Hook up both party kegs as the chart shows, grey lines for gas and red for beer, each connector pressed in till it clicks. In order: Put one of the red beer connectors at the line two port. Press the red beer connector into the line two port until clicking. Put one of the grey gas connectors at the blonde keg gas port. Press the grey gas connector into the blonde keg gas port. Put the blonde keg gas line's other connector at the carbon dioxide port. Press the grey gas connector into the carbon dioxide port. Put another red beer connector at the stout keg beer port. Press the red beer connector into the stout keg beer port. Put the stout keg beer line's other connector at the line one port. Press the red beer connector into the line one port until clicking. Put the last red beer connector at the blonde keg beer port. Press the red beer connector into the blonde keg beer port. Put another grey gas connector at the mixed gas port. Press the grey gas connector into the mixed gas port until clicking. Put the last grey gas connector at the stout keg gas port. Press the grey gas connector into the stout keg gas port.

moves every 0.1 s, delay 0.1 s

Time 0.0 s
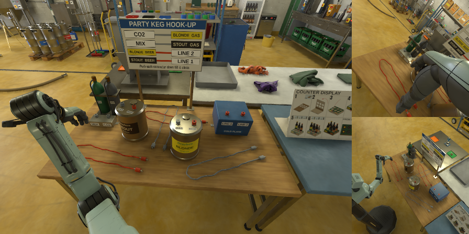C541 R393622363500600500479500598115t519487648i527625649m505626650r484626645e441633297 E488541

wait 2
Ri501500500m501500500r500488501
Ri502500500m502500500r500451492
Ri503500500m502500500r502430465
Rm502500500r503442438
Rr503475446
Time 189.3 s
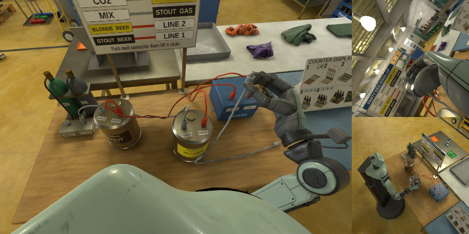C554 R552576332422486561561502579015t520541647i530575649m508575649r487551567e538661253 E549554

R499499499501499501500
hold
hold
hold
hold
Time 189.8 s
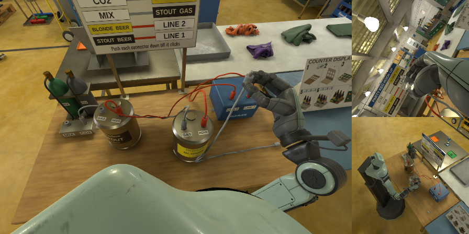C554 R551575331421484559560501580015t520541647i530575649m508575649r487551567e537662253 E549554

hold
hold
B495500501
B486500502
B476500504
R497498498501500500500 B467500506
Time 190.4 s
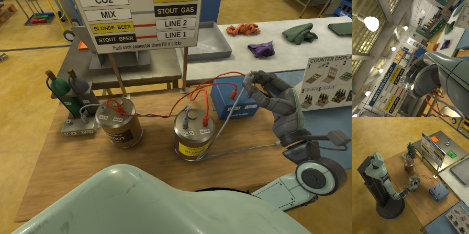C554 R550576331421484559560501580015t520541647i530575649m508575649r487551567e537662253 E549554

B459500508
B452500509
B446499510
B443499511
B442499509
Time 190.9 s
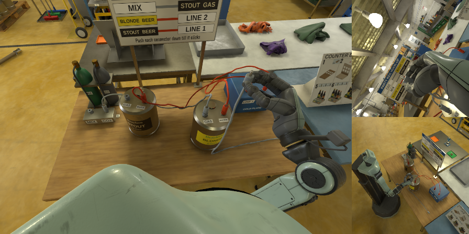C554 R551575332421484559560501580015t520541647i530575649m508575649r487551567e536662253 E549554

B442500508
B445500508
B450500509
B455499509
B463500507
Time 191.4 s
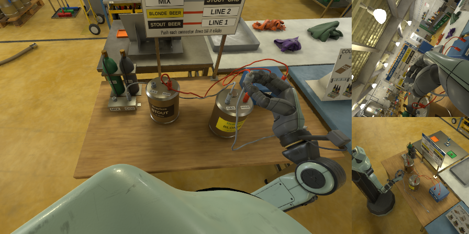C554 R551575332421484559560500580015t520541647i530575649m508575649r487551567e539662255 E549554

B472500504
B482500503
B491500502
hold
hold
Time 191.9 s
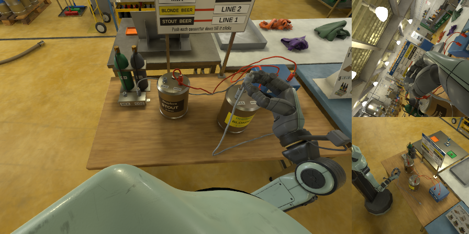C554 R551575332421484559560500580015t520541647i530575649m508575649r487551567e537662253 E549554

hold
hold
hold
hold
R500500500
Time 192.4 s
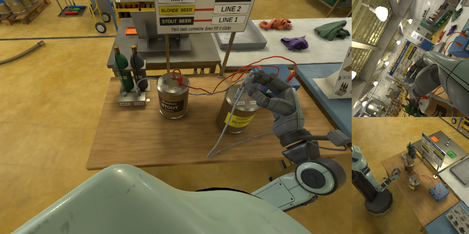C554 R551575332421484559560500580015t520541647i530575649m508575649r487551567e537662253 E549554

hold
hold
R492498503501496495500
R483495506501492491500
R476493510501489488500
R469492512502487486500
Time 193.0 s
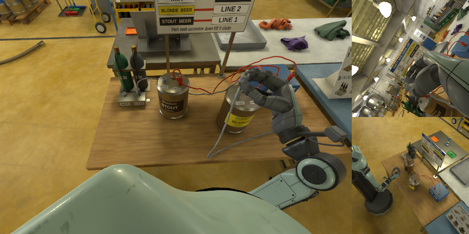C554 R548575332418487555556497583015t520541647i530575649m508575649r487551567e539661256 E549554

R461489514503483485500
R454487516504480483500
R450485518506479483500
R447484520507478484500t503519494m499489496
R445483520509478484500
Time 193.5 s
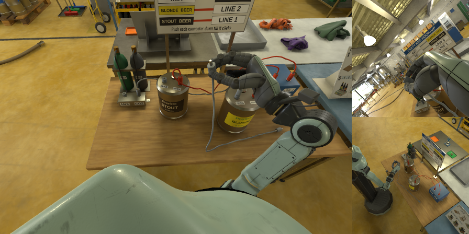C554 R524569340404513523520478595015t520541647i530575649m508575649r487551567e548652275 E549554

R444482520510479485500
R443481520511479487500
R442481520512480488500
R442481521513482489500t501521493m500491496
R442481521514483490500
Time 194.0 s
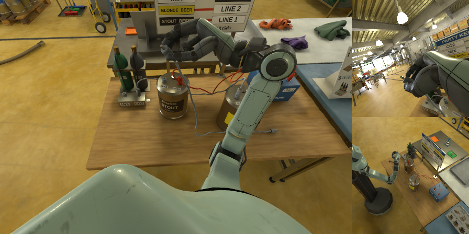C554 R493561349409539488472460587015t521540648i530575649m507574649r487551567e542635305 E549554

R443482521514484491500
R443482522515486492500
R443484523516488493500
R443487524517489494500
R444491525517491494500
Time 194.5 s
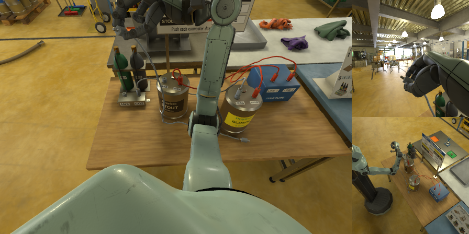C554 R462552361423559476441447561015t521540648i530575649m508574649r487551567e521616326 E549554

R445495527517493494500
R447502530518495493500
R451511532519497493500
R457521533519498494500
R463531534519500494500
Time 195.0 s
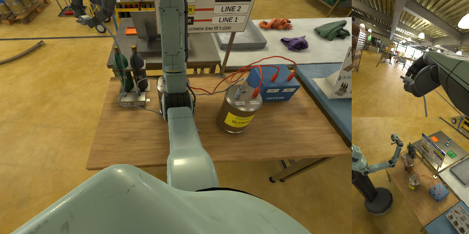C554 R435552375434573485427441535015t521540648i530575649m508574649r487551567e498602333 E549554

R471539533520502493500
R478545531520503492500
R484551528520505491500
R489554526520507490500
R493556524520508489500
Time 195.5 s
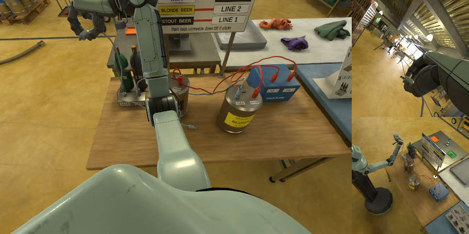C554 R417575395447583516418445513015t521540648i530575649m508574649r487551567e488607329 E549554

R495556522520509488500
R497558521519511487500
R498559520519512487500
R499560519519513485500
R500560518518514484500
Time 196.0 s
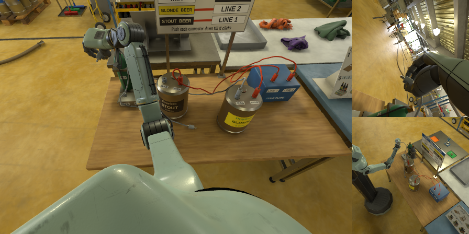C554 R415606409472580553409461511015t521540648i530575649m508574649r487551567e482625317 E549554

R500560517517515483500
R501560516516516483500
R501555514514516484500t500521493i499490497
R501549513512514485500
R500544511511513486500
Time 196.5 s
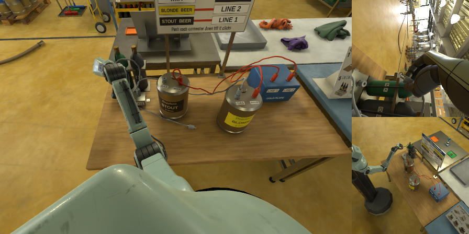C554 R416637419512564576405484528015t521540648i530575649m508574649r487551567e476639301 E549554

R500540509509512487500
R500534507507510489500
R499526506505507491500
R500518504504505494500
R500508501
